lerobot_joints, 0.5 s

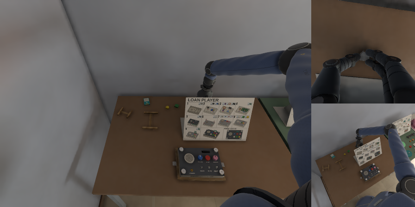R joints 82 47 -120 69 -54 7 -144, 820 -550 30, 0 0 -100, -19 -98 0, 13, tips 0 -19 176, 15 15 177, -15 17 177. Torso joints 909. Base. Camera 136 -27 923, 66 -15 -74, -23 -97 0
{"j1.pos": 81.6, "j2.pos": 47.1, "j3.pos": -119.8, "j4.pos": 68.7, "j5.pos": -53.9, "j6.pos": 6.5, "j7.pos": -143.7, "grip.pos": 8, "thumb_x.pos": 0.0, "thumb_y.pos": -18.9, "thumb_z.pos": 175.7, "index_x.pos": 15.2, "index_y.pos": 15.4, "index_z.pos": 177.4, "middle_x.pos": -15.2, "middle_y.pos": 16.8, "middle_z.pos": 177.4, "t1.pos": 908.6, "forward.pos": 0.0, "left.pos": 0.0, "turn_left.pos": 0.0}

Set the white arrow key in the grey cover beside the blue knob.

{"j1.pos": 82.8, "j2.pos": 47.6, "j3.pos": -119.7, "j4.pos": 69.8, "j5.pos": -55.0, "j6.pos": 6.5, "j7.pos": -143.5, "grip.pos": 0, "thumb_x.pos": 0.0, "thumb_y.pos": -5.7, "thumb_z.pos": 170.5, "index_x.pos": 15.2, "index_y.pos": 5.7, "index_z.pos": 174.0, "middle_x.pos": -15.2, "middle_y.pos": 6.7, "middle_z.pos": 173.9, "t1.pos": 908.6, "forward.pos": 0.0, "left.pos": 0.0, "turn_left.pos": 0.0}
